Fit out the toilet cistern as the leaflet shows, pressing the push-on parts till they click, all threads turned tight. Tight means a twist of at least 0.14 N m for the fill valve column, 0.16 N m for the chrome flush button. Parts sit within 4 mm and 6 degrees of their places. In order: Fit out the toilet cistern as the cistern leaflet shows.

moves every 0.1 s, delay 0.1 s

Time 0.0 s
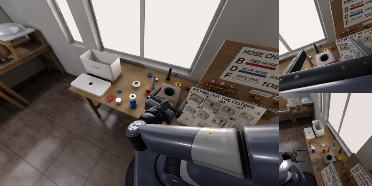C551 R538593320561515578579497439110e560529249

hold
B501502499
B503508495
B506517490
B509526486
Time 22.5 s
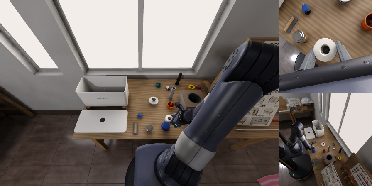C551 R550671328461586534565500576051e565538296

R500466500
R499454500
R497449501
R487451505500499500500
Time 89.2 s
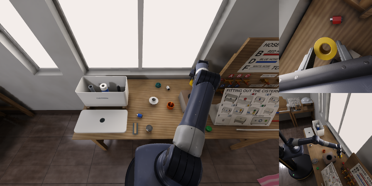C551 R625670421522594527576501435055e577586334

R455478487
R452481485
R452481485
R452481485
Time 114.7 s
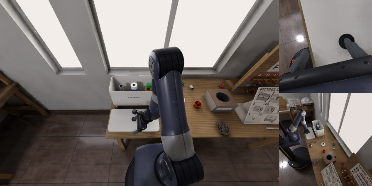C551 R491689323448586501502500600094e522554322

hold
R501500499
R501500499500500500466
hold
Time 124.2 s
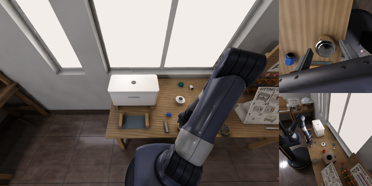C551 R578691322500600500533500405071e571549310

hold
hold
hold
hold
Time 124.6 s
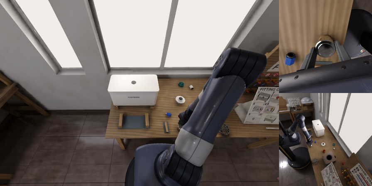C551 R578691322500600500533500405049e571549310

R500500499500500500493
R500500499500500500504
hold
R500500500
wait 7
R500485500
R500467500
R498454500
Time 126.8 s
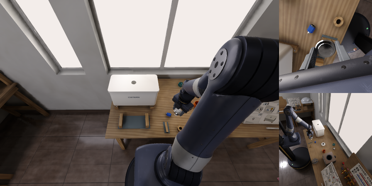C551 R561654335501600501555500416049e546530284

R463473529500484501500
R464473529500484501500
R463473530500484501500
R462473529500485501500
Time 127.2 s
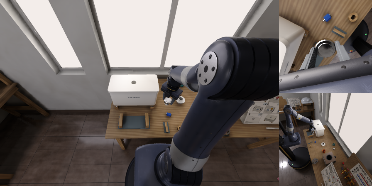C551 R545642348500600501573500432049e541529283

R463473528500485500500
R462473529500484500500
R463476529500485501500
R462478530500485501500
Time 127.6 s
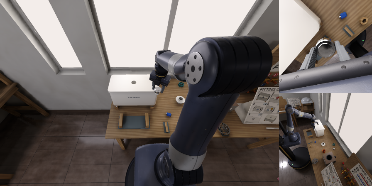C551 R529630361500600500587500451049e536531287

R461480531500484500500
R459483532500484500500
R459487532501484501500
R459491532501484501500
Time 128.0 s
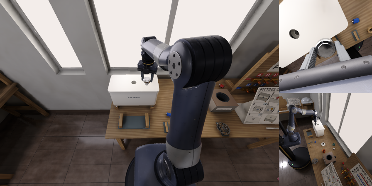C551 R512621374501600500596499472049e530535297

R460493531500485500500
R466496526500488500500
R475498519501491501500
R487499509501495501500
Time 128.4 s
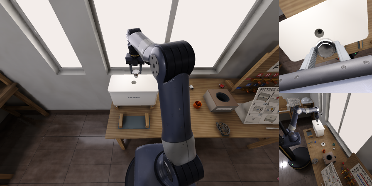C551 R495618388501600500600499494049e521544309

hold
hold
R502499499
hold
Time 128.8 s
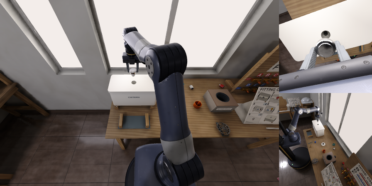C551 R491618390500600501600500499049e519546312

hold
hold
R502498498
hold
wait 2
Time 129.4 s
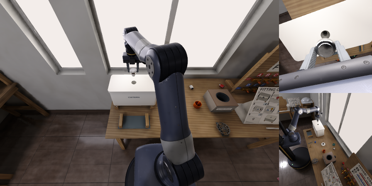C551 R491618390500600501600500499049e520546312

R501510499
R500520499
R500524500
R500523500
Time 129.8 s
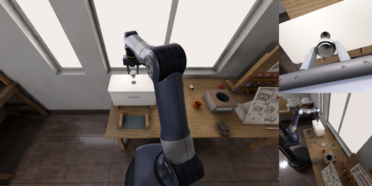C551 R491624390500600500600500499049e519547312

R501522499
R501521498
R501517499
R501513499
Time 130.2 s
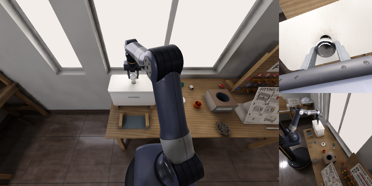C551 R491634390500600500600500498049e518549314

R501511499
R501510499
R501510499
R501510499
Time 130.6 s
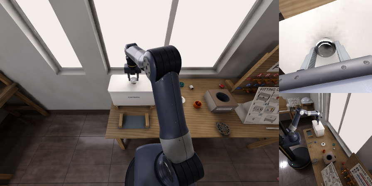C551 R491639390500600500600500498049e518550316

R501506499
hold
hold
R501501500500524500500
R501501500500549500500
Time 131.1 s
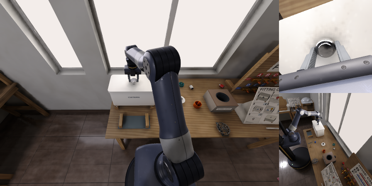C551 R491641390500600500600500498049e518551317

R501501500500557500500
R501501500500558500500
R501501499501559500500
R501501499501559500500
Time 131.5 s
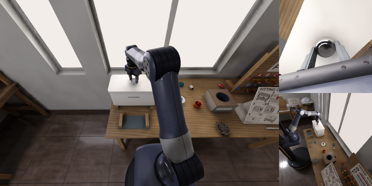C551 R491641390500600500569500428049e518551317

R501501499500559500500
R501501499500559500500
R501501499501559500500
R501501499501558500500
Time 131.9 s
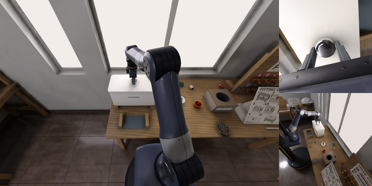C551 R491641390500600500488500401049e518551317

R501501499501559499500
R501501499501559499500
R501501499501559499500
R501500499501559499500
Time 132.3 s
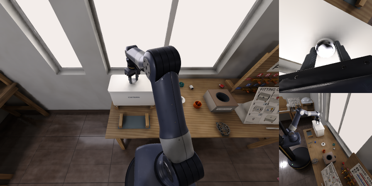C551 R491641390499600500417499445049e518551317

R501500499501559499500
R501500499500559499500
R501500499500558499500
R501500499500558499500
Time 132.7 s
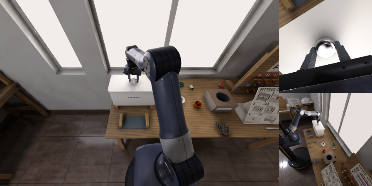C551 R491641390499600500404499529049e518551317

R500500499500558499500
R500500499500558499500
R500500499500557499500
R500500499500558500500
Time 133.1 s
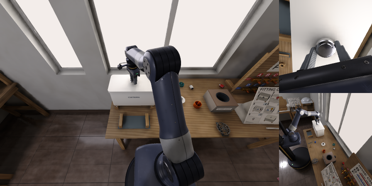C551 R491641390499600501462499592049e518551316

R501500499500559500500
R501500500500558500500
R501500500500558500500
R500500500500555500500
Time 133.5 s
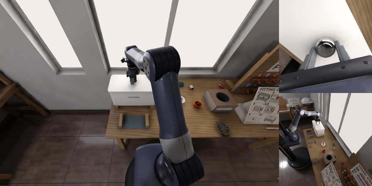C551 R491642390500600500546500589049e518551317

R500500499500534500500
R500500499500512500500
hold
hold
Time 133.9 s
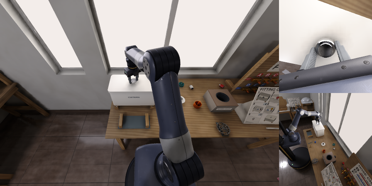C551 R491642390500600500585500553049e517551317

R500500499500499500510
hold
hold
hold
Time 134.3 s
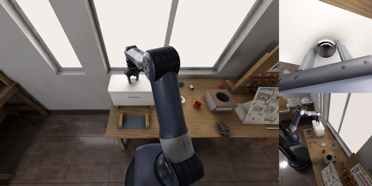C551 R491642390500600500584500554059e517551317

R501498499500496500500
R501498499500476500500
R501499499500453500500
R501499499500443501500
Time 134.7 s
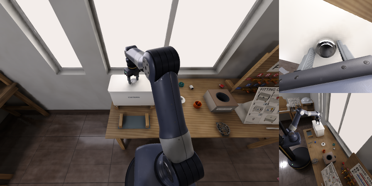C551 R491642390500600500575500566059e517551317

R501499499500442501500
R502499499500441500500
R501499499500441500500
R501499499500442500500
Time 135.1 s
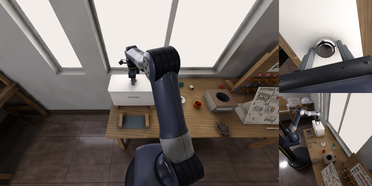C551 R491642390500600500498500600059e517551317

R501499500500441500500
R501499499499440500500
R501499499499441500500
R501499499500441500500
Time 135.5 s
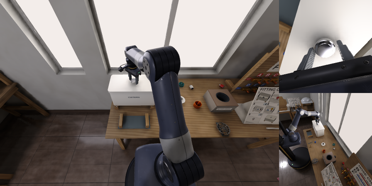C551 R491642390500600500421500562059e517551317

R501499499500441500500
R501499499499441500500
R501499499499442500500
R501499499500442501500
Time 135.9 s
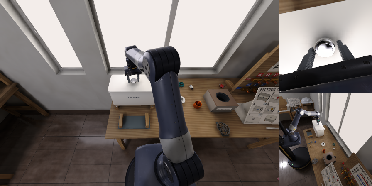C551 R491642390500600500403500478059e517551317

R501499499500441501500
R501499499500441500500
R501499499500441500500
R501499499500441500500
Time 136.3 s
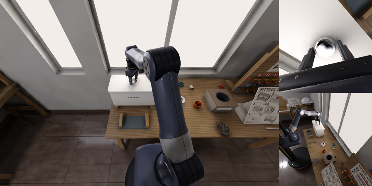C551 R491642390500600500456500410059e518551317

R501499499500442500500
R501499499500442500500
R501499499500442500500
R501499499500441500500
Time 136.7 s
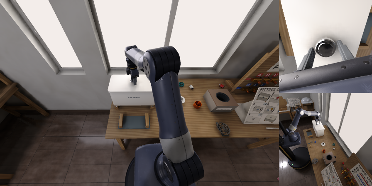C551 R491642390500600500541500409059e518551317

R501499499500441500500
R501499499500442500500
R501499499500445500485
R501499499500465500500
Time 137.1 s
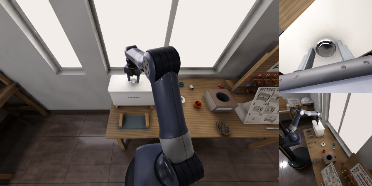C551 R491642390500600500597500474059e518551317

hold
hold
R501499499500504500500
R501499499500524500494
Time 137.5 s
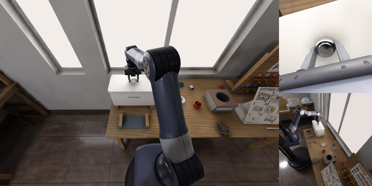C551 R491642390500600500600500505049e518551317

R501499499500547500500
R501499499500556500500
R501499499501558500500
R500499499501559500500
